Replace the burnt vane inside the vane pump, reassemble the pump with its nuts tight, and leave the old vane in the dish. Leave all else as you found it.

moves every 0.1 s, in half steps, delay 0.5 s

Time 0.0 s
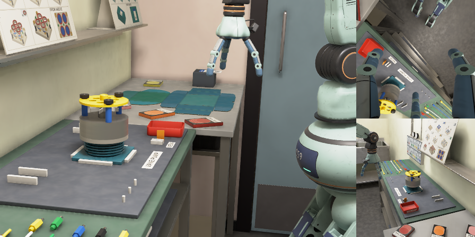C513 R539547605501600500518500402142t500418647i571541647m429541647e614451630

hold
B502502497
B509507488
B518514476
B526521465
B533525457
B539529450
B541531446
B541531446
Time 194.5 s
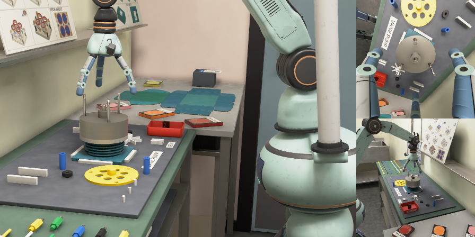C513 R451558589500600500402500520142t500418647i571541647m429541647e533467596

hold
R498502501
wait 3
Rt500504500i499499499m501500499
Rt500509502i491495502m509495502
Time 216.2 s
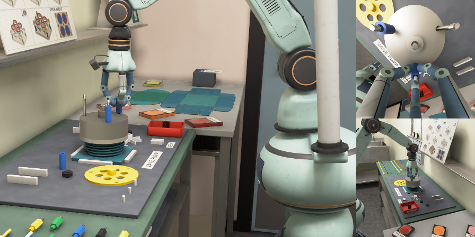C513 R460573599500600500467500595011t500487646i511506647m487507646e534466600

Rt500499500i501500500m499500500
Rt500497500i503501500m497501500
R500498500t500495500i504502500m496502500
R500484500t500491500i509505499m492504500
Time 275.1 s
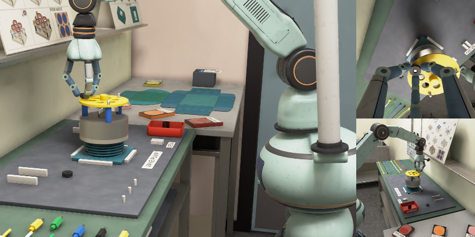C513 R437564591500600500599500488024t500480647i517510646m483510647e520477597

R500500500500620500500
R498500501500620500500i485493491
R498500501500620500500m515487491
R500500500500618500500i484494492
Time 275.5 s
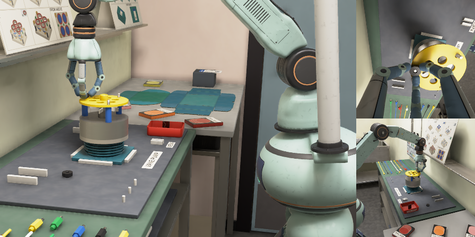C513 R438564591500600500581500442022t500481646i516508647m484511647e520478596

R500500500498618501500
R498500501498620501500
R499500503498620501500
R501500502500618500500
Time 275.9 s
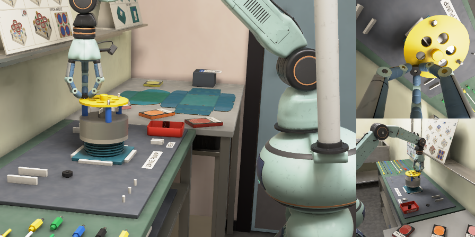C513 R437564591500600500492500400020t500482646i516508646m486512646e521477596

R501500502500618500500
R499500503498620501500
R501500502498620501500
R501500502498620501500
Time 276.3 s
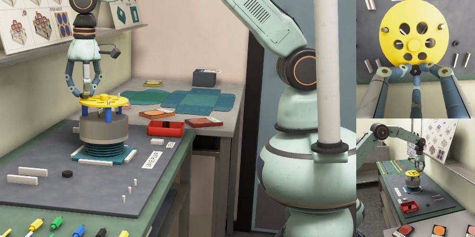C513 R437564591500600500417500444020t500482646i515508646m486511646e521477596

R501500502500618500500
R501500502500618500500i483494492
R501500502498618501500
R501500502498614501500
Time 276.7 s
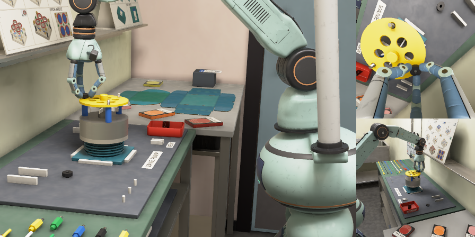C513 R437564591500600500405500530020t500482646i516508646m486511646e521477596

R503500501500588500500
R503500501500558500500
R503500501500528500500
Ri483495491m514487491
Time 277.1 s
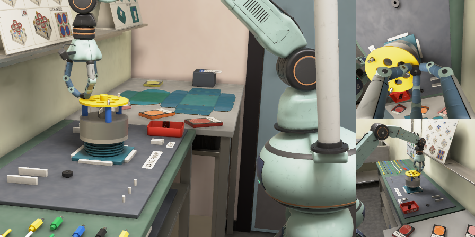C513 R437564591500600500454500589020t500482646i515508646m486511646e520478596

hold
hold
Rt500507497i491497496m508493496
R503500501500496500500t500501500i500499500m501500500
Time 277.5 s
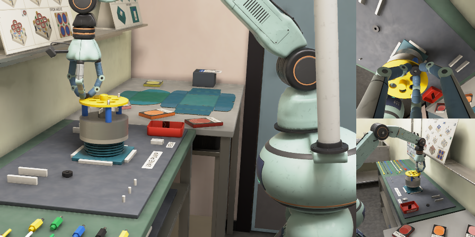C513 R437564591500600500509500600020t500482646i515508646m485511646e520477596

R503500501500490500500t500498500i502501500m498501500
R502500499500478500500t500496500i504502500m497502500
R502502499500442500500t500495500i505504500m495503500
R500500500502406499500t500494500i505504500m495502500
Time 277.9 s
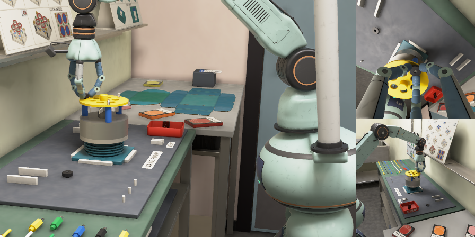C513 R437564591500600500511500599020t500482646i515508646m485511646e520477596

R500500500502392499500t500497500i503502500m496500500
R500500500500390500500i501501500
R500500500500386500500
R500500500502388499500
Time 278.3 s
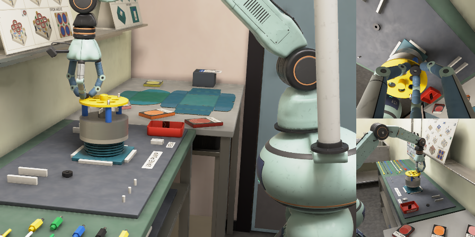C513 R437564591500600500489500599028t500478647i519510646m482512647e521477596

R500500500502388499500
R500500500502386499500
R500500500502386499500
R500500500502388499500
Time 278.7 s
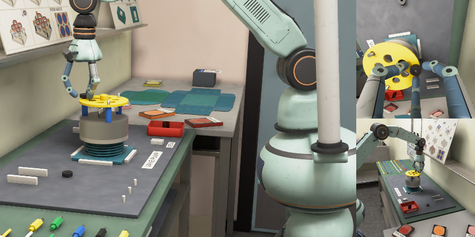C513 R437564591500600500419500559034t500475647i522512646m478513647e521477597

R500500500500390500500
R500500500500388500500
R500500500502388499500
R500500500502390499500
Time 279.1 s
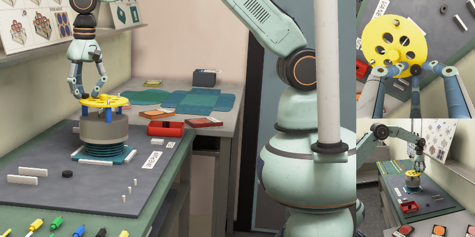C513 R437564591500600500401500488034t500475647i522512646m478513647e521477596

R500500500502388499500
R500500500502388499500
R500500500502388499500
R500500500500390500500
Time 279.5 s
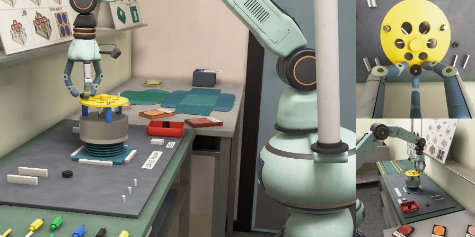C513 R437564591500600500443500418034t500475647i522512646m478512647e521477597

R500500500500388500500
R500500500500388500500
R500500500502388499500
R500500500502394499500
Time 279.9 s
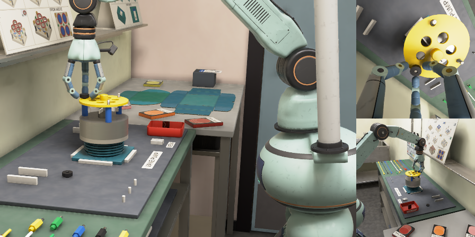C513 R437564591500600500523500403034t500475647i522512646m478512647e521477596

R500500500500434500500
hold
hold
R500498500500500500500
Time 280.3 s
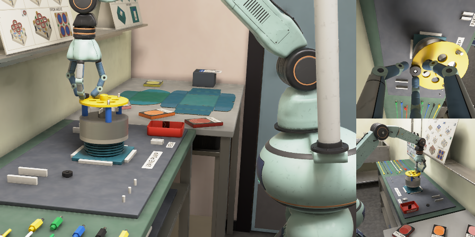C513 R437564591500600500592500462034t500475647i522512646m478512647e520478596

hold
Rt500505500i496498500m505497500
hold
R499502498t500505500i496498500
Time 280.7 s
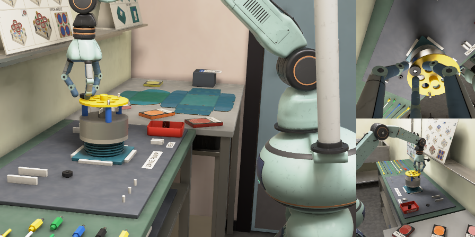C513 R437564591500600500600500490034t500475647i522512646m478512647e520478597

Rt500505500i496498500m505497500
R500500500500502500500t500505500i496498500m505497500
R500500500500506500500t500500499i496498500m501500500
R500500500500518500500t500506497i493496497m508495496
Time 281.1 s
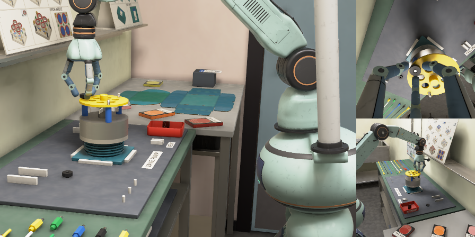C513 R437564591500600500600500490030t500477647i520512646m480511647e520477597

R500502500500556500500t500512494i486492492m515491491
R500500500500598500500t500515493i483490490m518489489
R501500502500616500500t500515493i483490490m518489489
R501500502498618501500t500516492i481489488m519488488
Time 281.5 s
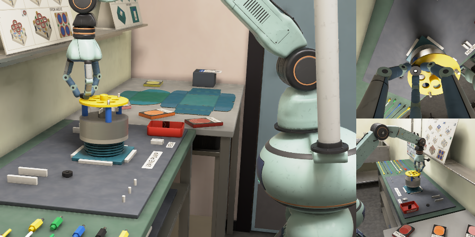C513 R437564591500600500599500488023t500481647i517510647m484510648e520478596

R501500502498620501500
R501500502500620500500i482489489
R500500500500620500500
R500498500500614500500
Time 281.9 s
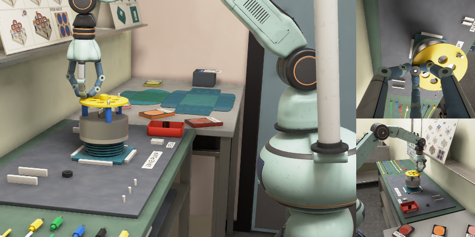C513 R437564591500600500581500441020t500482646i516509646m485509646e520478596

R501498502498590501500
R501500502498566501500
R502498499500554500500
R500498500500550500500
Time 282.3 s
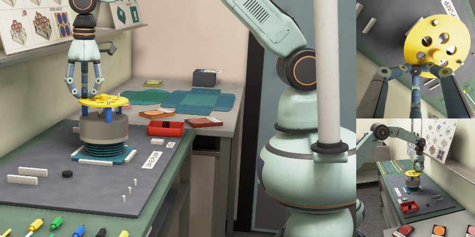C513 R437564591500600500493500400020t500482646i515510646m485509646e520477596

R500500500500550500500
R502498499500550500500
R502498499500550500500
R500500500498550501500
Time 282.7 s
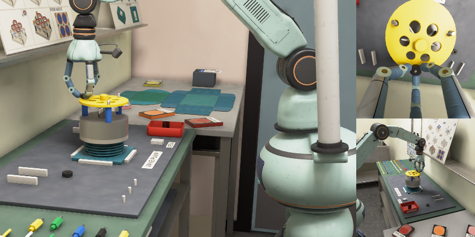C513 R437564591500600500445500417020t500482646i515510646m485509646e521477597

R500498500498550501500
R502498499500550500500
R500500500500550500500
R500498500500550500500
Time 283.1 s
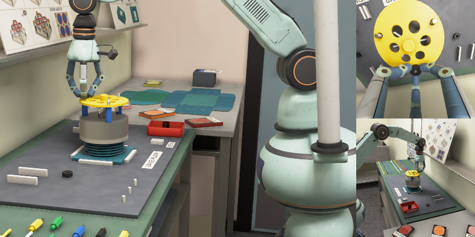C513 R437564591500600501418500443020t500482646i515509646m485509646e520477596

R502498499500550500500t500515493i482488488m518487488
R500500500498550501500
R500498500498550501500
R502498499500550500500
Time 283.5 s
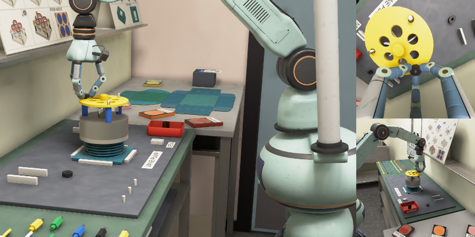C513 R437564591500600500402500478020t500482646i515509646m485509646e520477596

R502500499500552500500
R502498499500550500500
R500498500500550500500
R500500500500550500500
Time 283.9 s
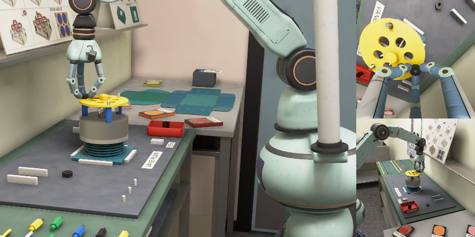C513 R437564591500600500401500516020t500482646i515509646m485508646e520478596

R500498500498552501500
R500498500498550501500
R500498500500550500500
R502498499500550500500
